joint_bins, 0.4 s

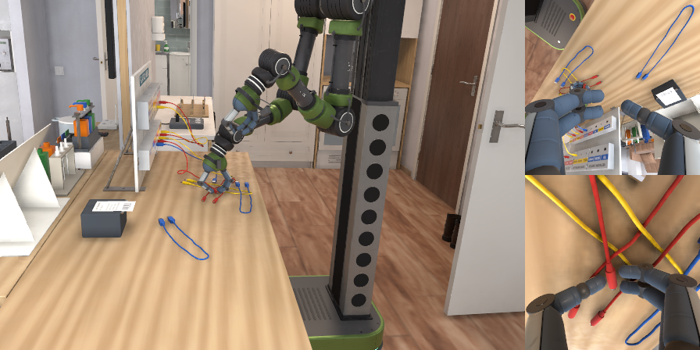R joints -39 9 70 -12 -42 -152, 468 88 801, -5 8 -100, -94 -33 2, 16, tips 0 -17 129, 12 16 130, -12 16 131. L joints 34 -6 136 10 -87 -162, 420 366 1095, 22 -26 -94, 76 65 0, 21, tips 0 19 130, 12 -19 131, -12 -19 131. Torso joints 747. Base. Camera 529 1759 1429, -13 -94 -31, -99 12 5

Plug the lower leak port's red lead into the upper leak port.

127 127 134 127 121 127 39 128 127 129 128 128 128 128 128 128 128 128 128 128 128 128 42 128 128 128 128 128 128 128 128 128 128 128 128 128
